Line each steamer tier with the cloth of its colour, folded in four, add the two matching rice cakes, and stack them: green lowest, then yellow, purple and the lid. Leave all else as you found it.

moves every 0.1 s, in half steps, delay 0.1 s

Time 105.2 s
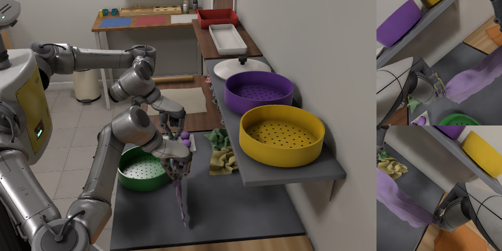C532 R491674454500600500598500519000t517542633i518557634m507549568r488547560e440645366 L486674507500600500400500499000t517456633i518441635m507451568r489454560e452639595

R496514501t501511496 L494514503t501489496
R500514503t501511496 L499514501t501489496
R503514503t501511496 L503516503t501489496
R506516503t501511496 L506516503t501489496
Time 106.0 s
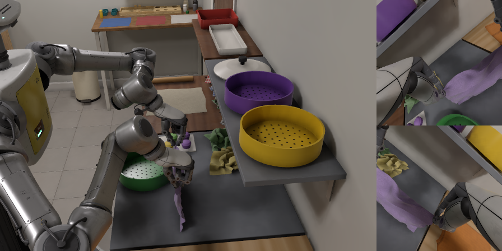C532 R493681454500600500598500519000t517542633i518557634m507549568r488547560e438650367 L488681507500600500400500499000t517456633i518441635m507451568r489454560e451643595

R518522502t501511496 L517522504t501489496
R522524504t501511496 L521524505t501489496
R524524505t501511496 L525526504t501489496
R527526506t501511496 L527526503t501489496
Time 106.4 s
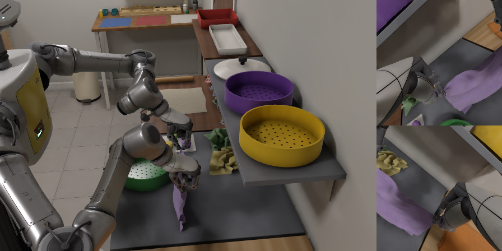C532 R498686454500600500598500519000t517542633i518557634m507549568r488547560e439653368 L492686508500600500400500499000t517456633i518441635m507451568r489454560e450645595

R528526504t501511496 L528526504t501489496
R527526506t501511496 L527526506t501489496
R525524504t501511496 L527526506t501489496e494522497
R525526504t501511496 L524526505t501489496
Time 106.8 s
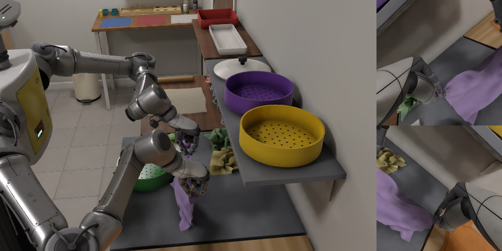C532 R504692455500600500598500519000t517542633i518557634m507549568r488547560e440656371 L499692508499600500400499499000t517456633i518441635m507451568r489454560e450648595

R525526504t501511496 L525526504t501489496
R525526504t501511496 L525526504t501489496
R525526504t501511496 L525528504t501489496
R525526504t501511496 L525528504t501489496
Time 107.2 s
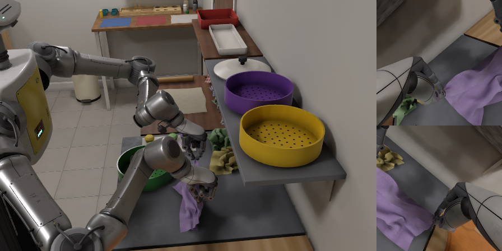C532 R510698455500600500598500519000t517542633i518557634m507549568r488547560e441659373 L505698509499600500400499499000t517456633i518441635m507451568r489454560e449652593

R525526504t501511496 L525526504t501489496
R525526504t501511496 L525524504t501489496
R525526504t501511496 L525526504t501489496
R525524504t501511496 L525526504t501489496
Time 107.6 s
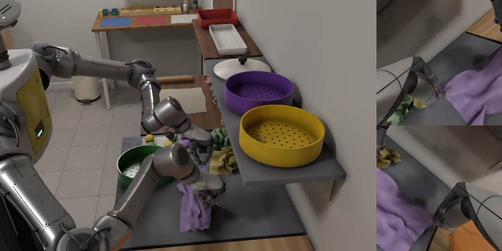C532 R516704456500600500598500519000t517542633i518557634m507549568r488547560e442662376 L510704510499600500400499499000t517456633i518441635m507451568r489454560e449654592

R525524504t501511496 L524524505t501489496
R524522505t501511496e510506518 L524522505t501489496
R522522504t501511496 L524522505t501489496
R522520504t501511496 L522522504t501489496
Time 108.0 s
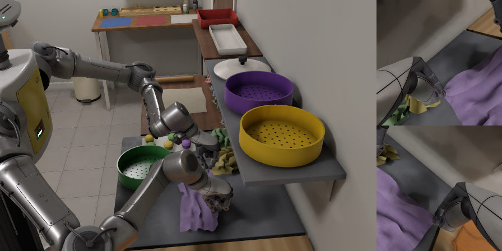C532 R521709457500600500598500519000t517542633i518557634m507549568r488547560e443664379 L516709510499600500400499499000t517456633i518441635m507451568r489454560e449656590

R522522504t501511496 L522522504t501489496
R522518504t501511496 L522520504t501489496
R524518503t501511496 L522518504t501489496e505502488
R522518504t501511496 L522518504t501489496e506500486
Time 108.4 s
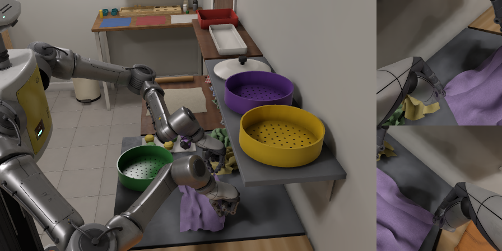C532 R527714457500600500598500519000t517542633i518557634m507549568r488547560e445666382 L521714511499600500400499499000t517456633i518441635m507451568r489454560e449658587

R522518504t501511496 L522516504t501489496
R521518502t501511496 L521518502t501489496
R521518502t501511496 L521518502t501489496
R521516505t501511496 L521518505t501489496
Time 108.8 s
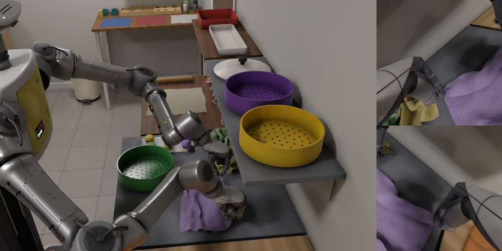C532 R532719458500600500598500519000t517542633i518557634m507549568r488547560e446668386 L527719511499600500400499499000t517456633i518441635m507451568r489454560e450658585

R522514504t501511496 L521516505t501489496
R521514502t501511496 L521516502t501489496
R520516504t501511496 L521514502t501489496
R520514504t501511496 L520514504t501489496
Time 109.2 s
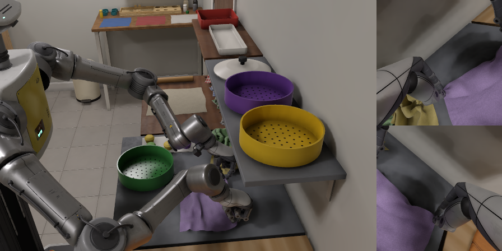C532 R537722458500600500598500519000t517542633i518557634m507549568r488547560e448669390 L532723512499600500400499499000t517456633i518441635m507451568r489454560e450660582

R515510502t501511496 L514510504t501489496
Rt501511496 L506504503t501489496
Rt501511496 L500498503t501489496
Rt501511496 Lt501489496
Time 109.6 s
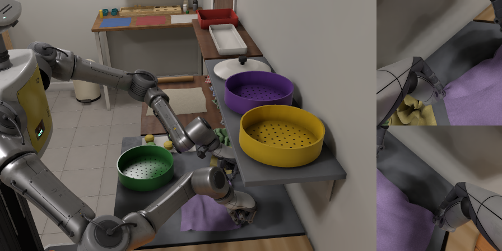C532 R540725458500600500598500519000t517542633i518557634m507549568r488547560e449670392 L535725512500600500400500499000t517456633i518441635m507451568r489454560e451661579

Rt501511496 Lt501489496
R499498501t500509497i501492497m500500501r500500501 Lt501491497i502510496m499500501r500500501
Rt500502499i500500499m500500502r501498505 Lt499499499i500502499m499500502r500501504
Rt498493501i498509501m500499506r501499505 Lt498509501i499493501m500501507r500500507
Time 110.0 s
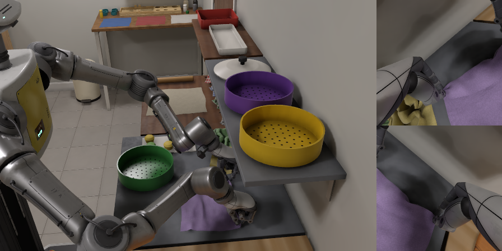C532 R540725458500600500598500519000t517542633i518557634m507549568r489547561e449670392 L535725512500600500400500499000t517456633i518441635m507451568r489454561e451661579

Rt498490501i498513501m500499507r501497508 Lt498512501i498489501m500501511r500502509
Rt498489501i498512501r500498507 Lt498512501i499489501m500501509r500502507
Rt499494501i499506501r500499505 Lt499506500
Rm500500502 Li500498500m500500502
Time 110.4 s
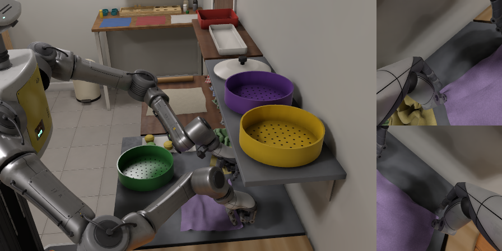C532 R540725458500600500598500519010t516532634i516569635m507548575r489543570e449670392 L534725512500600500400500499010t516468634i517431635m507453579r489456570e451661579

Rm500500502r500500501
Rm500500502
Rm500500502
Rm500500502
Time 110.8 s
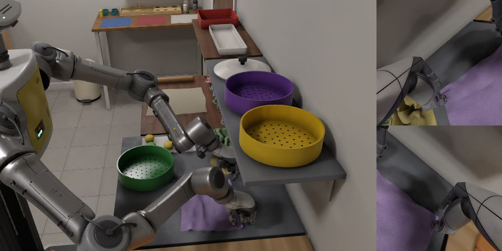C532 R540725458500600500598500519012t515531635i516570636m507548577r489543571e449670392 L535725512500600500400500499011t515469634i517430635m507453580r489457571e451661579

hold
Rm499500502
R499490501t500498500i500502500 L499490501t500502500i500498500
R497476500 L497478503
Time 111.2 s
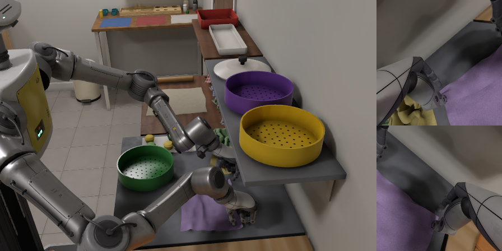C532 R540725458500600500598500519011t515531635i516570636m507547579r489543571e449670392 L534725512500600500400500499011t515469634i517430635m507453580r489457571e451661579

R496468498 L496470504t499504500i499496500
R494472500t500497500i500503500 L494472503
R492478500t500499500i500502500 L491478502t499503500i499497500
R487486498t500497500i500503500e502488493 L488486505i500498500e501490507
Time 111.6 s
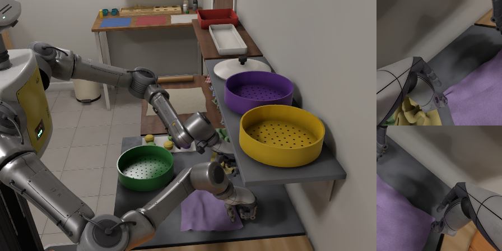C532 R539719458500600500598500519016t515528635i517573636m506548580r489543571e450668391 L534719512500600500400500499016t515472634i516427635m507453580r489457571e451659581

R479490495t500499500i500501500 L480490505t499502500i500498500e499492511
R468492494t500497500i500503500 L474490504
R458494492t500499500i500501500 L464492502t500502500i500498500
R449494492t500498500i500503500 L459494505
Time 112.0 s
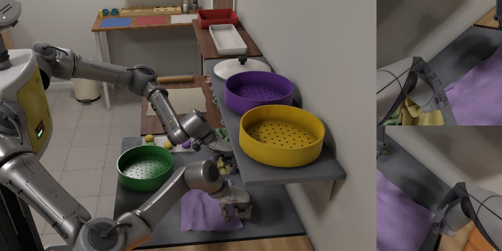C532 R535718457500600500598500519019t514526635i517575636m506548580r489543571e448666387 L530717513500600500400500499019t514474634i516425635m507453580r489457571e451657584

R441496491i499501500 L452496506t500502500i500498500
R437496490t500498500i500502500 L446498506
R447498492 L456498505
R472498496i500501500 L476498503
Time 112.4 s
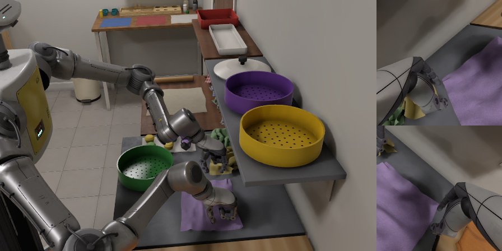C532 R523717455501600500598499519021t514525635i517577636m506548580r489543571e442668381 L520717514500600500400500499022t514476634i516423636m507453580r489457571e447659590

hold
hold
hold
L499498501
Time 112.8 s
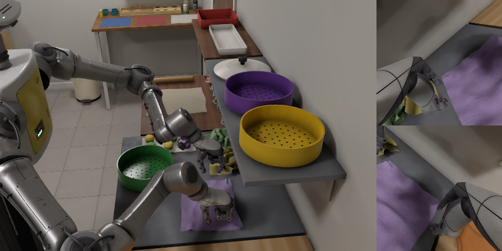C532 R521717454500600500598500519022t514524635i517577636m506548580r489543571e440668379 L519717514500600500400500499022t514476634i516422636m507453580r489457571e447660591

R499498501500502500500 L497500500i500501500
R500510503500510500500 L500512494t500499500
R501522507500516500500t500501500i499500500 L503524489e504508483
R501528507500520500500 L503528489t500496500i500504499
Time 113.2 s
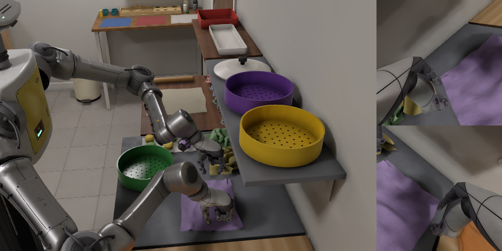C532 R521719455500600500599500514022t514524635i517577636m506548580r489543571e440669380 L519719513500600500400500499022t514476634i516423636m507453580r489457571e447660590

R500524506499520499500 L502524493t500499500i500501500
R498520504499514499500 L499518496t500498500i500503500
R498516504 L499516499t500501500i500499500
R499514501 L497514500
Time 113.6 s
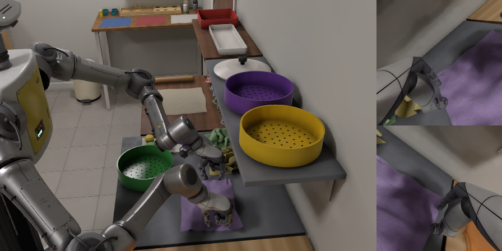C532 R522724456500600500600500503021t514525635i516577636m506548580r489543571e440675384 L520724512500600500400500499018t515474634i516425635m507453580r489457571e447663587

R499514501e503500503 L497514500
R497512503e503500503 L497510500
R497506503 L497508500
R497504500
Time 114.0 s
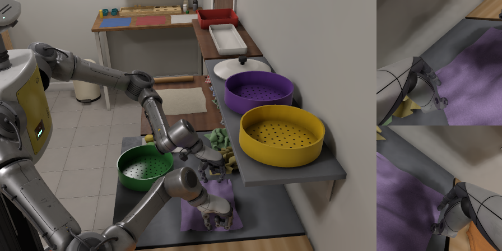C532 R522727456500600500600500503021t514525635i516577636m506548580r489543571e440675385 L520727511500600500400500499020t514475634i517424635m507453580r489457571e446664587

L499504501
Rt500500499i500499499 Lt500497500i500502500
Rt500499499 Lt501493499i501506499m500500498r500500498
Rt500501499i500498499 Lt501490498i501508498m500500496r500500497
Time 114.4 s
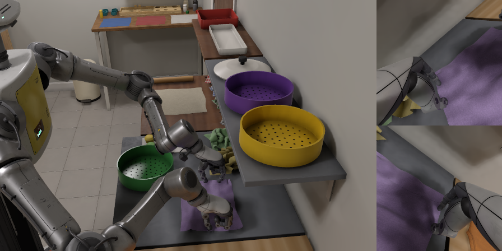C532 R522727456500600500600500503021t514525634i516577635m506548580r489543571e440675385 L520727511500600500400500499019t515474634i516425635m507453580r489457571e446665586

Rt500506499i500494499m500499499r500500499 Lt501491498i501508498r500500497
Rt501511499i501490499m500500496r500500497 Lt500494499i500505499m500500497r500500497
Rt501511499i501490499 Lt499497500i500503500m500500497r500500497
Rt500507499m500500497r500500497 Lt499498500m500500497r500500497
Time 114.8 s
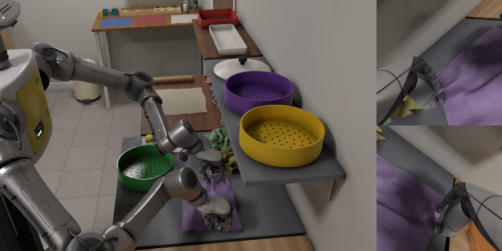C532 R522727456500600500600500503011t515531633i517570634m506547577r489543569e440675385 L520727511500600500400500499005t516464632i517433633m507453575r489456567e446665586

Rt500505499i501495499m500500497r500500497 Lt499498500i500503500m500500497r500499497
Rt499504499i500496499m500500497r500500497 Lt499497500i500503500m500500497r500499497
Rt500503499m500500497r500500497 Lt499497500i500503500m500500497r500499497
Rt500503500i500497500m500500497r500501497 Lt499497500i500503500m500500497r500499497
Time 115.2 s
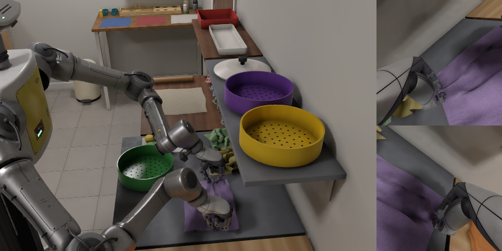C532 R522727456500600500600500503001t517538632i518564633m506547574r489543566e440675385 L520727511500600500400500499001t517462632i517436633m507453571r489456563e446665586

Rt499503500m500500497r500501497 Lt499497500i500503500m500499497
Rt499502500i500498500m500500497r500501497 Lt499497500i500503500r500499499
Rt499503500i500497499m500500497 Lt499497499i500503499r500499499
Rt499503500i500497499m500501498r500501498 Lt500496499i501503499
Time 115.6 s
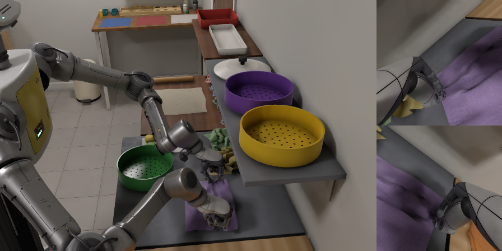C532 R522727456500600500600500503000t517540632i518562633m507547570r489545562e440675385 L520727511500600500400500499000t517459632i518439633m507452568r489454561e446665586

Rt499503500m500501498 Lt499497499
Rt499503500i500497500r499502499 Lt499497500i500502500
Rt499503500 Lt499498500
Rt499503499 Lt499498500
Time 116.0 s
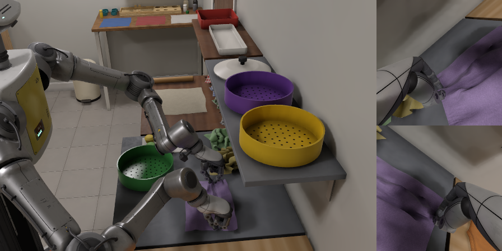C532 R521727456500600500600500503000t517542632i518559633m507548568r489546560e440675385 L520727511500600500400500499000t517457632i518440633m507452568r489454560e446665586

R499500501t500504499i501496499 Lt499497499i500503499
Rt500504499 Lt500497499
Rt500504499 Lt500496499
Rt499504499i500496499 Lt500497499
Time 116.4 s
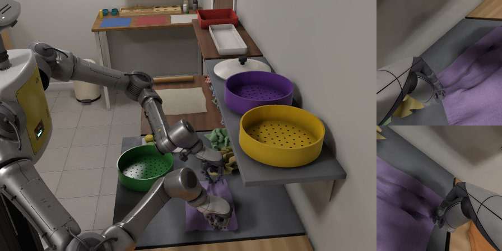C532 R522727456500600500600500503000t517543633i518559634m507548567r488547560e440675385 L520727511500600500400500499000t517457632i518440633m507452568r489454560e446665586

Rt500504499 Lt500497499
Rt500504499 Lt500497499
R499500501t500506498i501494498 Lt500495499i501505499
R499496501t500508497i501492497 L497498503t500493498i501507498
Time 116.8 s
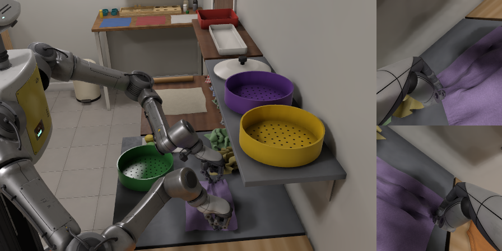C532 R522727456500600500600500503000t517543633i518559634m507548567r488547560e440675385 L520727511500600500400500499000t517457632i518440633m507452568r489454560e446665586

R499492501t500509497i501491497 L497494503t500492498
R499488501t500509497 L497490500t500492497i501508497
R497484503t500509497 L497486500t500492497
R497482503t500510497 L494482500t500492497i501509497
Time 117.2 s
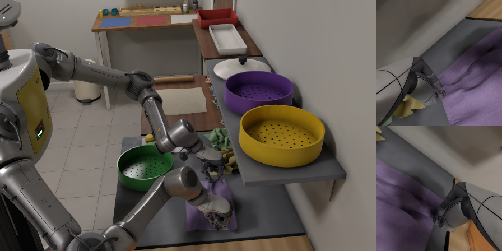C532 R522726456500600500600500503000t517543633i518558634m507548567r488547560e440675385 L520726511500600500400500499000t518457633i518441634m507452568r489454560e446664587

R497480503t501510497i502491497 L494482500t500492497
R497480503t501510497 L494480500t500492497
R496478501t501510496 L493478498t500491497
R496476501t500510496i501490496 L492476500t500491497
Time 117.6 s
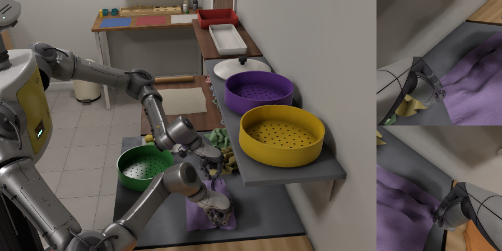C532 R521722456500600500600500503000t517543633i518558634m507548567r488547560e441674384 L519722511500600500400500499000t517457633i518441634m507452568r489454560e447663587

R494476503t500510496 L490478498t500491497
Rt500510496 L494484500t500491497
Rt501510496 Lt500491497e504492499
R499498501t501510496 L499498501t500491497
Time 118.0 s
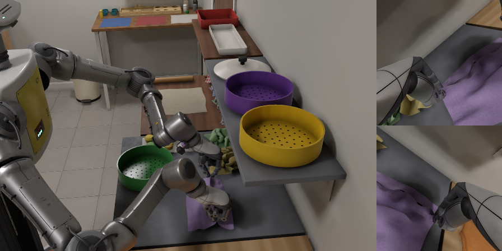C532 R521719456500600500600500503000t517543633i518558634m507548567r488547560e441672383 L518719511500600500400500499000t517457633i518441634m507452568r489454560e447662588

Rt501511497 Lt500491497
Rt501511497 Lt500491497
R497494500t501511497 L496496501t500491497
R494482500500498500500t501510496 L493484501t500491497
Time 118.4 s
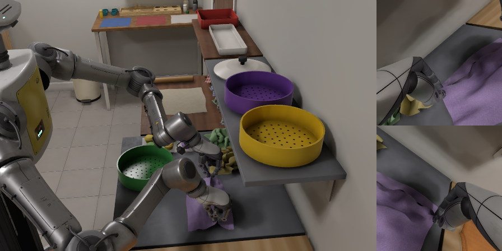C532 R521719456500600500600500503000t517543633i518558634m507548567r488547560e441672383 L518719511500600500400500499000t517457633i518441634m507452568r489454560e447661588

R493470498500496500500t501510496i502489496 L489470502t500491497
R490464498500494500500t501511496 L484462501t500491497
R487464498t501511496 L483464499t500491497
R487464498500496500500t501511496 L483466499t500491497
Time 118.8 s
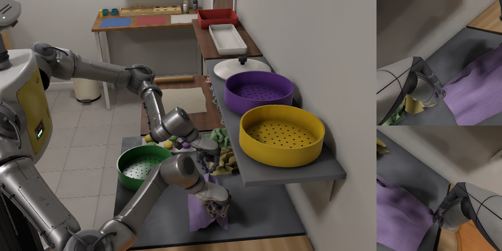C532 R519713456500600500600500506000t517543633i518558634m507548567r488547560e442670382 L516713511500600500400500499000t517457633i518441634m507452568r489454560e448659590

R487466498500494500500t501511496 L484466501t500491497e505480506
R487466498t501511496 L482466500t500491497
R486468499500496500500t501511496 L482468500t500491497
R483470499499496501500t501511496 L480472499t500491497
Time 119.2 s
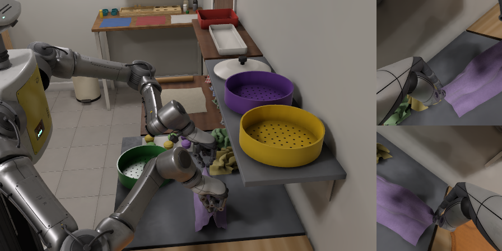C532 R517706455501600500600499509000t517543633i518558634m507548567r488547560e441667379 L512706510500600500400500499000t517457633i518441634m507452568r489454560e448656591

R482472498499496501500t501511496e503478489 L479472500t501491497i502509497
R480472499500496500500t501511496 L477472499t501491497
R479472500500496500500t501511496 L477472499t501491497
R477474499500496500500t501511496 L476474497t500490497i501510497
